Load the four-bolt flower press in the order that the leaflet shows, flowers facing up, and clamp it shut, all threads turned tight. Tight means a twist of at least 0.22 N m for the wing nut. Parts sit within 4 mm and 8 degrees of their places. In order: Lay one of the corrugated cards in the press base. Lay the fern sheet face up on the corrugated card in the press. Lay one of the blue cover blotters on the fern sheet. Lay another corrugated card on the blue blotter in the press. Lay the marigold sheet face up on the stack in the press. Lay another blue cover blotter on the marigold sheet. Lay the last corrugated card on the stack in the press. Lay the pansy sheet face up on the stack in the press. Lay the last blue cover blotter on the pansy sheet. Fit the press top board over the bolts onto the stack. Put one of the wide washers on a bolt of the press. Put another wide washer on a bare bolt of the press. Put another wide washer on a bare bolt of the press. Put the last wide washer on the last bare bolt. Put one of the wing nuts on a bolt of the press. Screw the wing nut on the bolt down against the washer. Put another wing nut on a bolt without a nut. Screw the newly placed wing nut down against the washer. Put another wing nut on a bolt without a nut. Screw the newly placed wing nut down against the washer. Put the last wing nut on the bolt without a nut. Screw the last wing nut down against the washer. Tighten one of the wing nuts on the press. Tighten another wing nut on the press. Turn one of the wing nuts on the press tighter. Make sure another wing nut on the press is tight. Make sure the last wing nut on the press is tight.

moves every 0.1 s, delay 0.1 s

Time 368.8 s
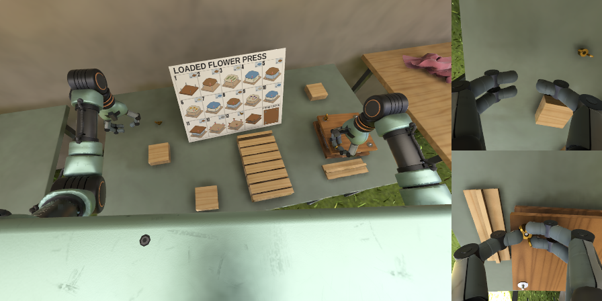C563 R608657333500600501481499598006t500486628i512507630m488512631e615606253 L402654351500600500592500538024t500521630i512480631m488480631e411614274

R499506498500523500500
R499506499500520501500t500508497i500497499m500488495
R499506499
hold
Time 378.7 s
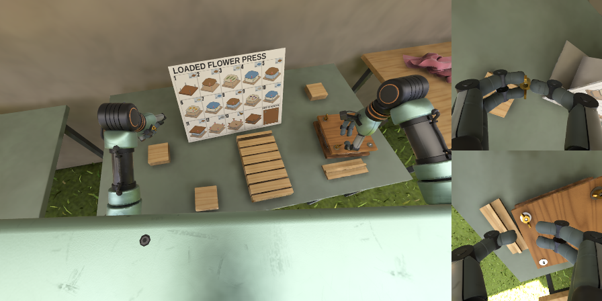C563 R607643332500600500521500598024t500478629i512519630m488520631e620600255 L434643344498588547571468563005t500513629i512490630m488491630e435629246

L506487483510464477500
L503491489506477485500
hold
L499499500500499499500
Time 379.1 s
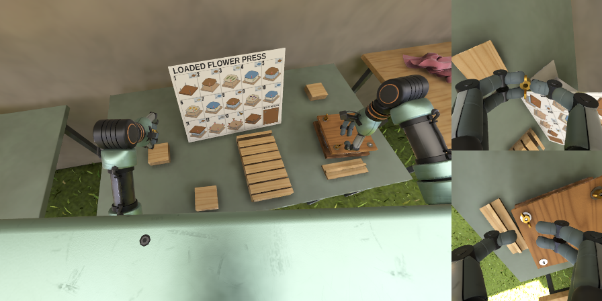C563 R607643333500600500521500598024t500478629i512519630m488520631e620600256 L436638338497582557523445580005t500513629i512490630m488491630e440630236

L499500500
hold
hold
hold
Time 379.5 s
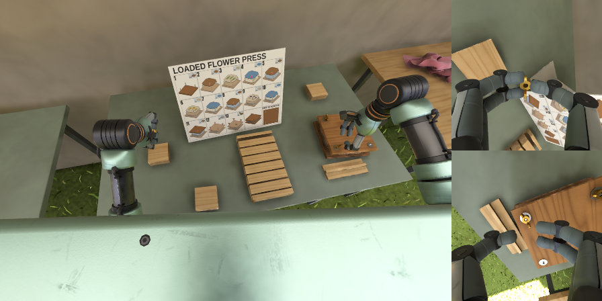C563 R607643332500600500521500598024t500478629i512519630m488520631e620600255 L436638338497582557522445580005t500513629i512490630m488491630e440630235

hold
L499499498
hold
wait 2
B500498497
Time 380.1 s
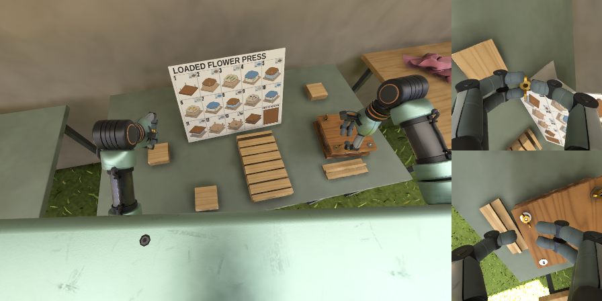C563 R607643333500600500521500598024t500478629i512519630m488520631e620600255 L436638337497582557522445580005t500513629i512490630m488491630e440630235

B502491489
B503481477
B504471465
B505462454
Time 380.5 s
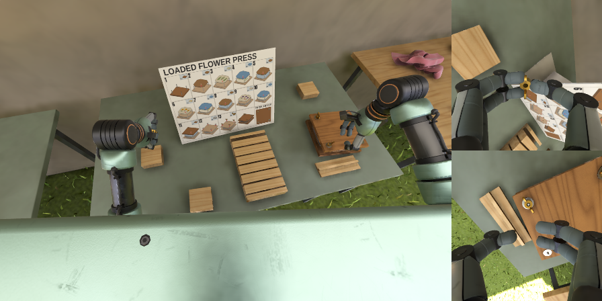C563 R608643333501600500521500598024t500478629i512519630m488520631e620600257 L437638338498582557521445580005t500513629i512490630m488491630e440630234

B506454445
B506447437
B506443431
B506440426
